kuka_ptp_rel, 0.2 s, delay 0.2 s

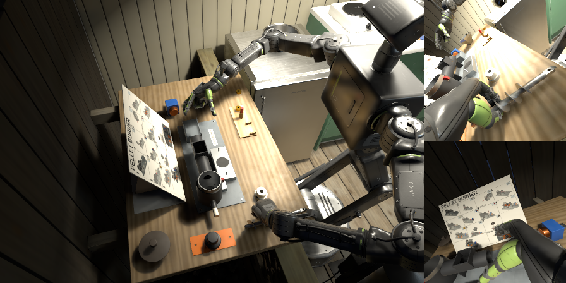R joints 61 56 -68 100 60 -27 86, 592 -149 165, 20 82 -53, 97 -25 -2, 96, tips 15 -12 123, 23 104 125, 6 106 126, -10 40 66, -21 39 59. L joints 83 69 -107 101 119 -48 -69, 407 270 20, 0 1 -100, -12 99 1, 7, tips 15 -32 124, 24 -54 125, 6 -54 125, -10 -40 64, -21 -39 58. Torso joints 464. Base. Camera 651 668 970, -8 -63 -77, -99 14 0

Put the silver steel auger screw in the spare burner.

L: PTP_REL {A1 0.76, A2 0.48, A3 0.33, A4 0.80, A5 -0.38, A6 -0.58, A7 1.19}
L: GRIP(0.0)
L: SET_index({index_x -0.2, index_y 1.2, index_z -1.1})
L: SET_ring({ring_x 0.1, ring_y 0.1, ring_z -1.6})
L: SET_little({little_x 0.0, little_y -0.1, little_z -1.2})
